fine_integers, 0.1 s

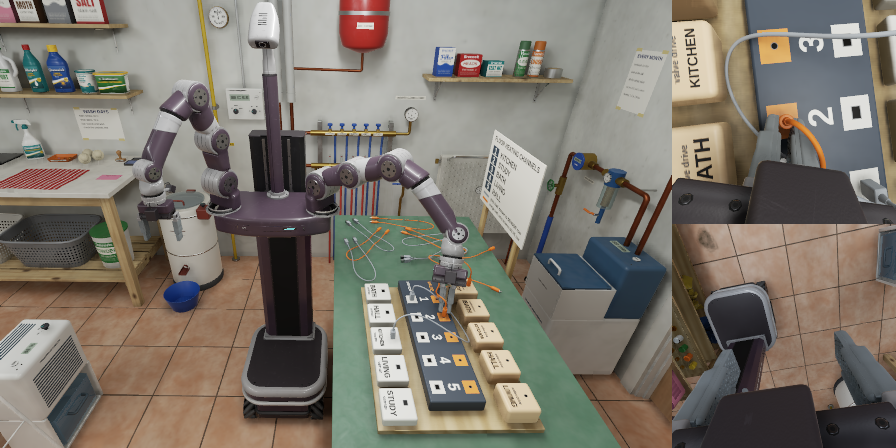R 286 -323 195, 0 0 -100, 0 -100 0, 94. L 478 567 74, 48 -13 -87, -26 -97 0, 12. Base. Camera 1330 242 823, -88 0 -48, -1 100 1
28560,-32307,19497,31395,1,-2,9400,47787,56667,7440,29466,-3881,7816,1159,0,0,0

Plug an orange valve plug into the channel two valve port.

28529,-32320,19503,31407,0,17,9400,47685,56628,7010,29474,-3897,7834,0,-10,-2,3
